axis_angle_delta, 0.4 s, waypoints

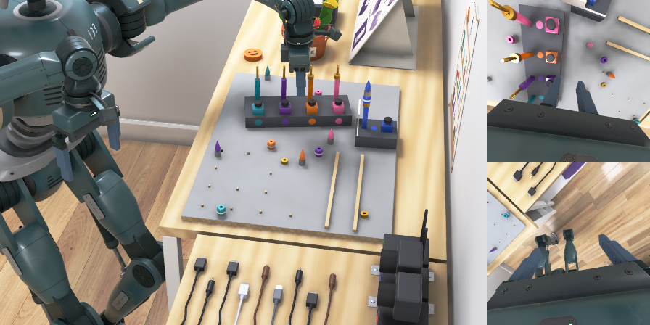R 368 -195 1089, 0 0 -100, 0 -100 0, 110. L 408 447 945, 5 4 -100, 53 -85 -1, 31. Base. Camera 1330 -985 1967, -49 64 -59, 80 60 -1

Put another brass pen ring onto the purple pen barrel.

left position: 4.6 -12.9 -9.7; rotation: 0.20 -0.44 -0.87 9.2
base: 0.0 0.0 0.0
